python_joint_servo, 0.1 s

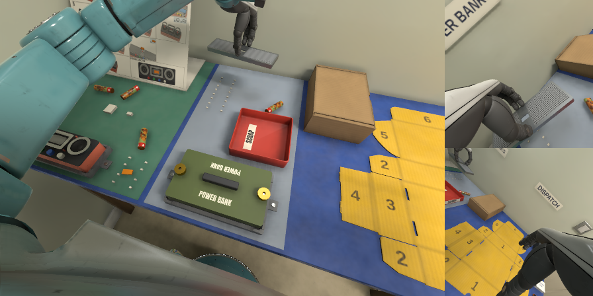R joints -1 73 76 127 96 -116 23, 315 -453 268, -1 0 -100, 100 0 -1, 96, tips 15 -12 123, 21 106 124, 4 106 125. L joints 96 25 -65 76 56 -79 38, 680 126 154, 0 -3 -100, -99 15 -1, 40, tips 13 -19 124, 24 -72 125, 7 -75 125. Torso joints 206. Base. Head 18 57. Camera 179 22 424, 52 17 -84, 31 -95 0
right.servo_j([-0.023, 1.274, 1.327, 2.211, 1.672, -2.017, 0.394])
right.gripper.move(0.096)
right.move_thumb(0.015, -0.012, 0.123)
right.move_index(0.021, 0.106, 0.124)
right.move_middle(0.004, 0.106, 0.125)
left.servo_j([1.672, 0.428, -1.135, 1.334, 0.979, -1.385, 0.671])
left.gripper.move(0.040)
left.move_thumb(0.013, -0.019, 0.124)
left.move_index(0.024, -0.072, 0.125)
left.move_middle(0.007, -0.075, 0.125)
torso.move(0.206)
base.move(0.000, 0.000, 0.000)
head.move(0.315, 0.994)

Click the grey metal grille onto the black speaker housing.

right.servo_j([-0.023, 1.274, 1.327, 2.212, 1.672, -2.017, 0.394])
left.servo_j([1.626, 0.615, -1.103, 1.600, 1.010, -1.456, 0.751])
left.gripper.move(0.025)
left.move_thumb(0.016, -0.039, 0.120)
left.move_index(0.023, -0.064, 0.123)
left.move_middle(0.006, -0.064, 0.122)
